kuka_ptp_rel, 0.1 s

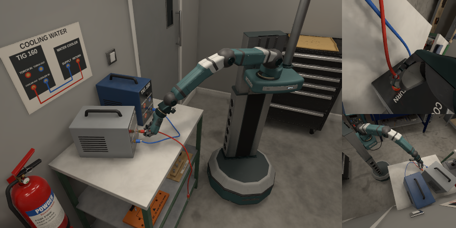R joints 69 72 51 15 -88, 314 -757 928, -37 -70 -60, 90 -11 -43, 8, tips 16 30 124, 15 63 125, 7 44 65. Torso joints 720. Base. Camera 1255 -653 1725, -81 4 -59, 7 100 -3

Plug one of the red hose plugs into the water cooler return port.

PTP_REL {A1 -0.13, A2 -0.48, A3 1.01, A4 -0.52, A5 0.09}
GRIP(0.0)
SET_thumb({thumb_x 1.1, thumb_y 9.1, thumb_z -5.0})
SET_index({index_x 2.0, index_y -8.9, index_z -5.1})
SET_middle({middle_x 0.1, middle_y 0.2, middle_z -2.8})
